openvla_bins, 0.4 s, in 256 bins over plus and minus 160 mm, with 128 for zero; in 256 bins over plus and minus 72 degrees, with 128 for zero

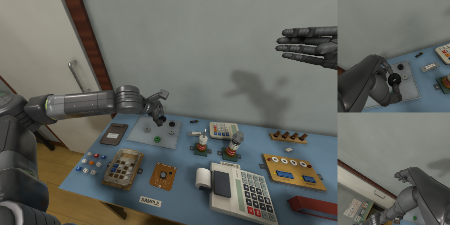R 264 -142 253, -98 -7 16, 17 -64 75, 96, tips 15 -12 123, 21 106 124, 4 106 125, -13 107 122, -28 104 102. L -28 32 567, 36 72 59, -6 65 -75, 17, tips 17 -25 107, 17 -69 108, 7 -45 62, -10 -43 56, -22 -42 51. Camera 568, -2 -76 -65

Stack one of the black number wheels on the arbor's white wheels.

128 128 128 128 128 128 255 128 128 128 128 128 128 128 128 128 128 128 128 128 128 128 169 132 114 127 106 110 6 128 128 128 128 128 128 128 128 128 128 128 128 128 128 128
